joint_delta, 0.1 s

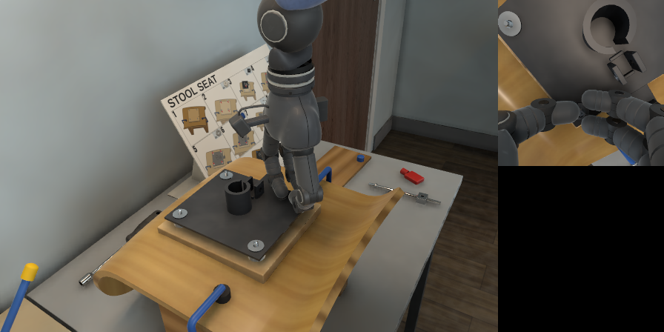R joints 11 133 -23 133 -55 24 -142, 411 -590 233, -1 0 -100, 0 -100 0, 2, tips 0 -13 160, 15 10 160, -15 12 161. Torso joints 600. Base. Camera 601 -107 625, -21 -81 -54, -95 29 -7

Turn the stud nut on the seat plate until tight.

R504495499498494501584498t500502497i500499498m500497497 B500500500
